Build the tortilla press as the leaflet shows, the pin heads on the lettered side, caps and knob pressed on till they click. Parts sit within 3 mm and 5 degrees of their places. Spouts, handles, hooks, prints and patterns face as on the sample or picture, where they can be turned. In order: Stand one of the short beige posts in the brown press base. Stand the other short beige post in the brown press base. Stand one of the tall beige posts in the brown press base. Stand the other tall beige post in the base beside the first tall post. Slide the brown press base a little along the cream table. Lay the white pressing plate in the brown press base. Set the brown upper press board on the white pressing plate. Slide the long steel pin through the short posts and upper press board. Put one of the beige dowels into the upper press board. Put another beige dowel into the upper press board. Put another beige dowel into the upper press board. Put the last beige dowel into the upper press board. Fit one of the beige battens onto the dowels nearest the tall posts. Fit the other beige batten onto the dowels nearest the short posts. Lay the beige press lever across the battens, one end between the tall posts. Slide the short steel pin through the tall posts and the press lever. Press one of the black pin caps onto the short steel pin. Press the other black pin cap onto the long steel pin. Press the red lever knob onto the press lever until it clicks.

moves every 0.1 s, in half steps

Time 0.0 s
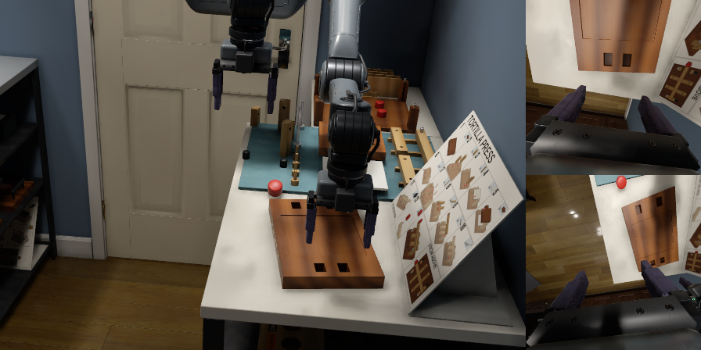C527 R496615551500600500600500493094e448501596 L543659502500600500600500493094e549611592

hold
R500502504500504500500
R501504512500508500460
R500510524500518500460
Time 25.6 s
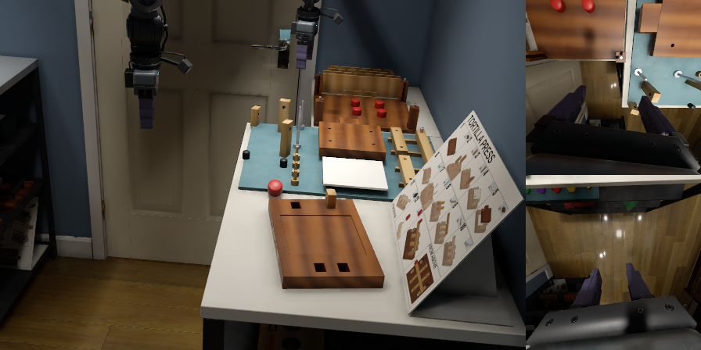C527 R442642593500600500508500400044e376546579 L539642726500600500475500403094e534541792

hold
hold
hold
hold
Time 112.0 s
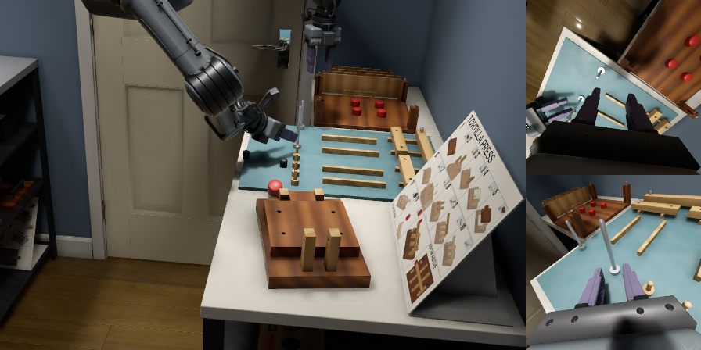C527 R529675665567547558566500425034e481606557 L549642708500600500594500534046e519548769

R528516522
R532522526
R526518524
R517514517
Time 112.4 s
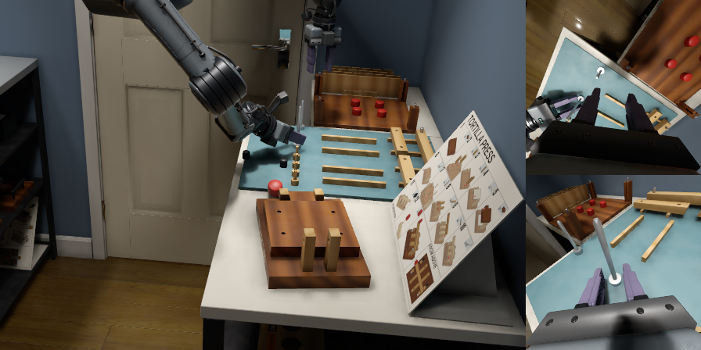C527 R534679670566547558566500425034e483608563 L549642708500600500594500534046e519548769

R509506507
hold
R502500500
R502500500498500500466
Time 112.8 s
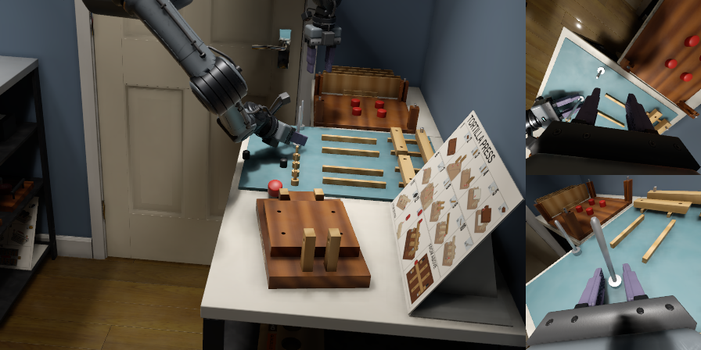C527 R536680671566547558566500425034e483608565 L549642708500600500594500534046e519548769

hold
hold
hold
hold
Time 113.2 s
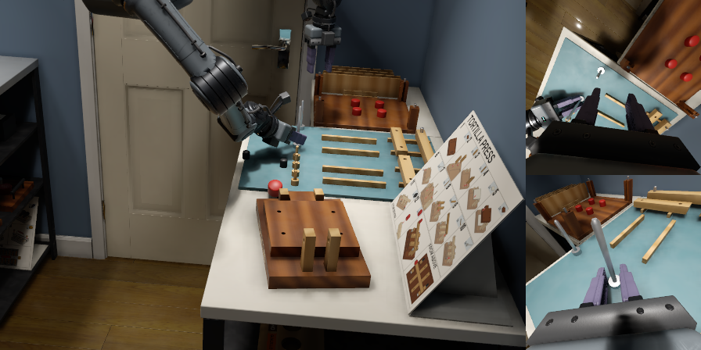C527 R536680671566547558566500425025e483608565 L549642708500600500594500534046e519548769

hold
hold
hold
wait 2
R500484500
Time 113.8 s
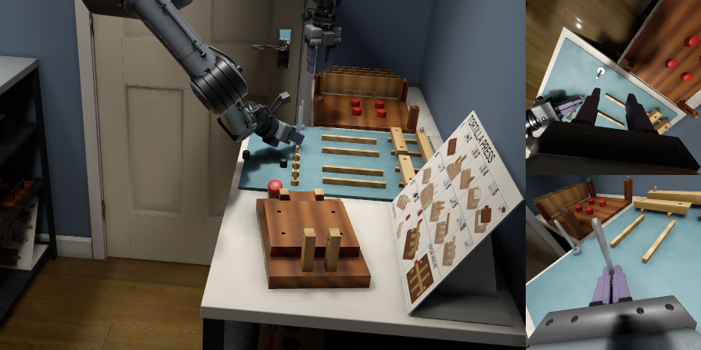C527 R536680671566547558566500425007e483608565 L549642708500600500594500534046e519548769

R498466498
R493450486498502506500
R486448471497502514500
R478468449496502524500
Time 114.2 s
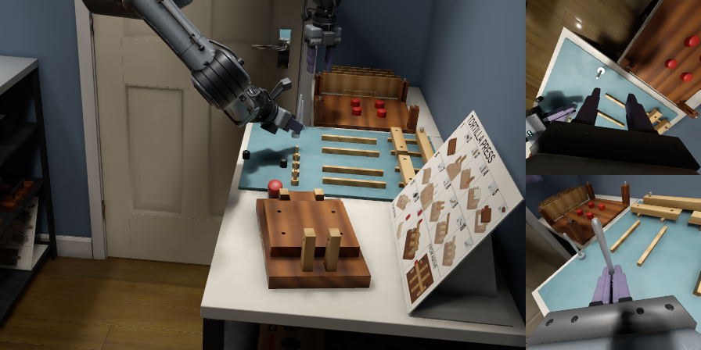C527 R533670666563553556565503424007e484602558 L549642708500600500594500534046e519548769

R469494432492504531500
R465504426490504535500e490456441
R465506426491506537500e490456449
R465506426489506537500e491460455
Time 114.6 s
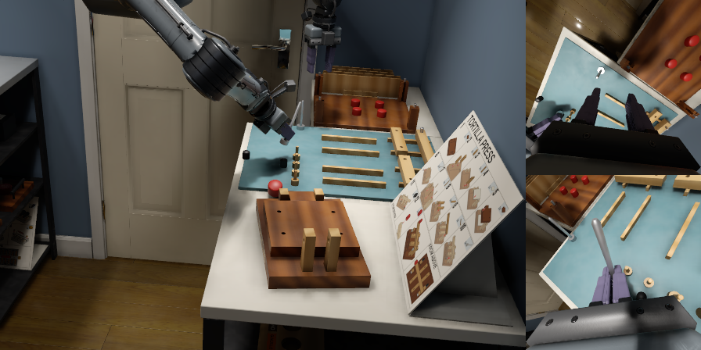C527 R526670650549572549559514421007e482593544 L549642708500600500594500534046e519548769

R462506425488506535500e491462461
R464504424488508535500
R464504424486508535500
R462504423486508535500
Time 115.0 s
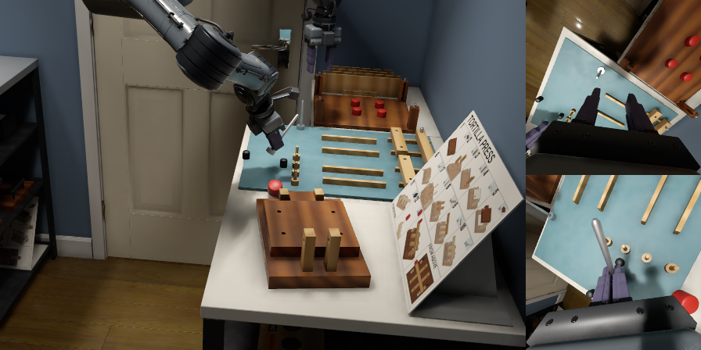C527 R517671633531586540550521416007e480585536 L549642708500600500594500534046e519548769

R462504423486510535500
R460504425484510535500
R462504425484510535500
R462502425484510535500e503468490
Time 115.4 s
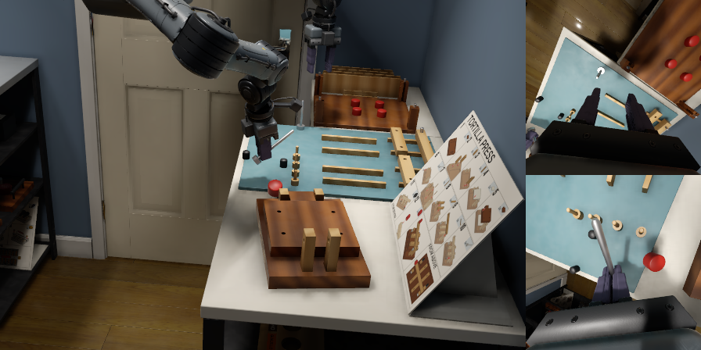C527 R509671617510595529537523410007e478578532 L549642708500600500594500534046e519548769

R460502423484510533500e503468492
R462502423482510533500
R462502425482510533500
R462500425482510531500
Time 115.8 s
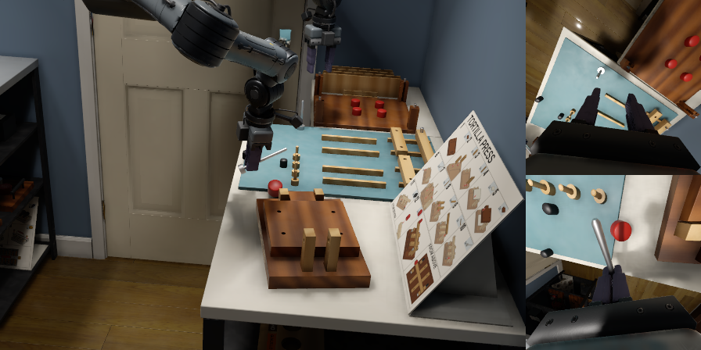C527 R501671600488598516525519405007e478572530 L549642708500600500594500534046e519548769

R460498423480508532500
R460498425480510532500e510480503
R463498427480510532500e519470509
R464498424478508530500e525464514
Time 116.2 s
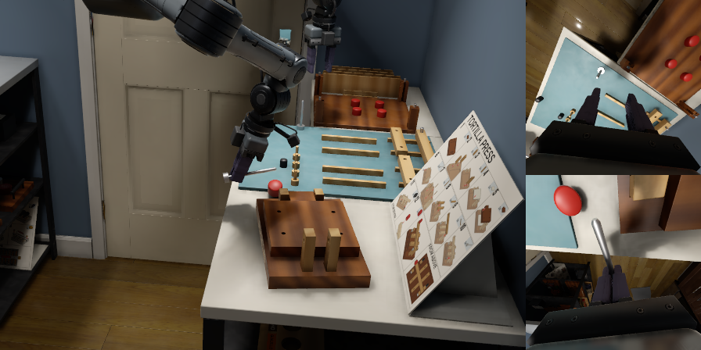C527 R492671583466594503514509401007e480568529 L549642708500600500594500534046e519548769

R469502428478508528500e525470516
R486520447483506521500
R504540470491504513500
R513542489
